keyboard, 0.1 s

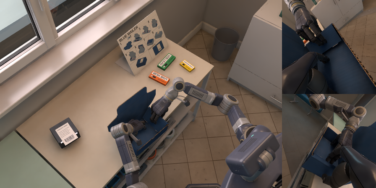R 106 1404 786, -14 98 -11, -74 -18 -65, 37, tips 15 23 124, 24 75 126, 6 76 125, -10 41 63, -21 39 57. L -10 1442 710, 0 100 3, -65 3 -76, 96, tips 15 10 123, 24 -103 125, 6 -104 125, -10 -40 66, -22 -39 59. Base. Camera 1458, 0 83 56, 100 -1 0

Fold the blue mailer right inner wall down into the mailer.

R> k1 j1 x8 L> x13
